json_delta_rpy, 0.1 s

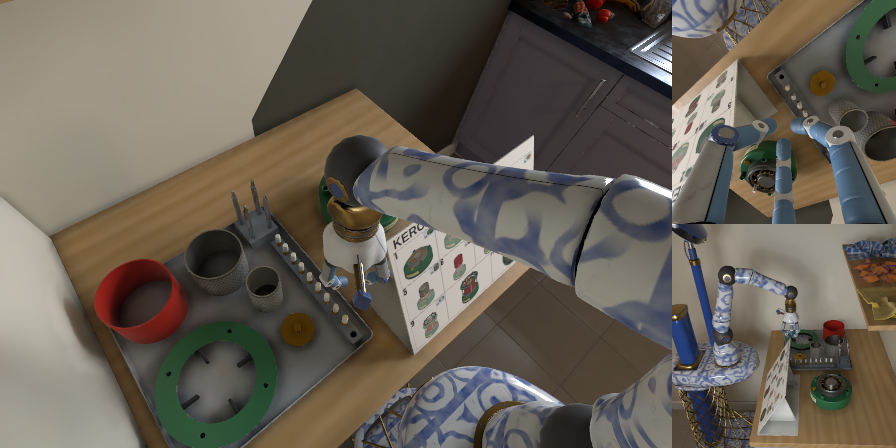R 429 62 1089, -4 -4 -100, 90 43 -6, 20, tips 0 -18 147, 15 9 147, -16 9 147. Base. Camera 264 264 1636, 39 -37 -84, -62 -78 5

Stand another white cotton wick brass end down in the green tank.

{"arm": {"position": {"x": -2.6, "y": 1.3, "z": -23.1}, "rotation": {"roll": -0.1, "pitch": 0.1, "yaw": -2.5}}}
